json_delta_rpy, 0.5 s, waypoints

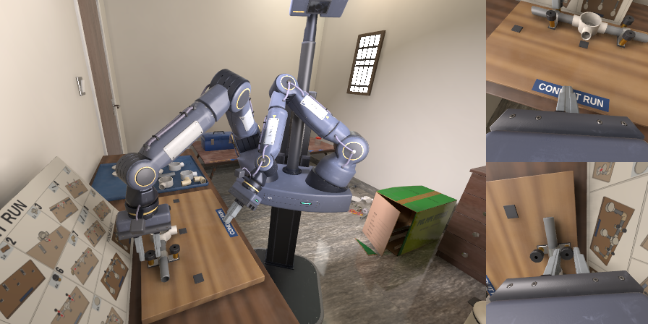R 568 -342 59, 0 0 -100, 58 -81 0, 25. L 352 -202 35, 50 -46 -73, -67 -74 1, 0. Base. Camera 938 -38 478, -91 -19 -36, -22 98 4

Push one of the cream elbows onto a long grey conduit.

{"right": {"position": {"x": -2.4, "y": -0.4, "z": 12.2}, "rotation": {"roll": 0.1, "pitch": 0.1, "yaw": -1.2}, "grip": 0.37}, "left": {"position": {"x": -4.9, "y": 7.6, "z": -17.2}, "rotation": {"roll": 2.5, "pitch": 1.8, "yaw": 0.1}}, "base": {"forward": -0.2, "left": -0.1, "turn_left": 0.0}}
